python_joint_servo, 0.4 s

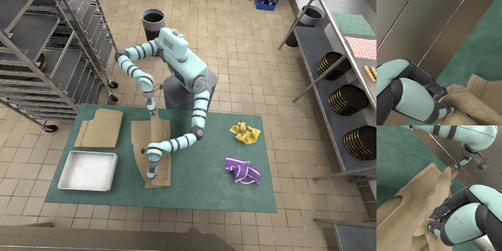R joints 117 28 -66 96 104 -80 71, 448 163 208, -8 6 -100, 62 79 0, 0, tips 14 38 102, 18 49 106, 3 44 104. L joints 70 59 -23 69 70 -108 81, 680 456 112, -3 4 -100, -78 -63 0, 0, tips 13 -28 105, 18 -41 105, 4 -40 105. Torso joints 144. Base. Camera 677 671 1147, -32 -29 -90, -76 64 7
right.servo_j([2.034, 0.484, -1.158, 1.672, 1.817, -1.390, 1.240])
right.gripper.move(0.000)
right.move_thumb(0.014, 0.038, 0.102)
right.move_index(0.018, 0.049, 0.106)
right.move_middle(0.003, 0.044, 0.104)
left.servo_j([1.216, 1.029, -0.406, 1.212, 1.214, -1.879, 1.410])
left.gripper.move(0.000)
left.move_thumb(0.013, -0.028, 0.105)
left.move_index(0.018, -0.041, 0.105)
left.move_middle(0.004, -0.040, 0.105)
torso.move(0.144)
base.move(0.000, 0.000, 0.000)

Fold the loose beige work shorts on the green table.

right.servo_j([1.926, 0.546, -1.135, 1.644, 1.808, -1.337, 1.130])
right.move_thumb(0.017, 0.062, 0.088)
right.move_index(0.016, 0.027, 0.095)
right.move_middle(0.004, 0.035, 0.099)
left.servo_j([1.235, 0.993, -0.434, 1.165, 1.175, -1.864, 1.406])
left.move_thumb(0.017, -0.063, 0.087)
left.move_index(0.014, -0.019, 0.092)
left.move_middle(0.004, -0.029, 0.098)
